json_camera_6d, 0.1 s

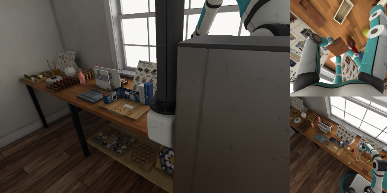R 293 -92 957, 1 90 44, -79 -26 55, 52, tips 0 -34 147, 102 -33 138, 19 27 147, -20 27 147, -102 -33 138. Base. Camera 614, -6 -89 -45
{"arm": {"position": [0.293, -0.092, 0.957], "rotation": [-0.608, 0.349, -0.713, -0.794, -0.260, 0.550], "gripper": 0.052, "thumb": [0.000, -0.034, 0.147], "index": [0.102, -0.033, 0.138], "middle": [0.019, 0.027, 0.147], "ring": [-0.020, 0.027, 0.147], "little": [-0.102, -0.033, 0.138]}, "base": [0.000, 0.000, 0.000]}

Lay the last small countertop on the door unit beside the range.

{"arm": {"position": [0.292, -0.092, 0.957], "rotation": [-0.608, 0.349, -0.713, -0.794, -0.260, 0.550], "gripper": 0.037, "thumb": [0.000, -0.029, 0.145], "index": [0.102, -0.033, 0.137], "middle": [0.019, 0.023, 0.146], "ring": [-0.019, 0.025, 0.146], "little": [-0.102, -0.033, 0.138]}, "base": [-0.020, 0.042, 0.000]}
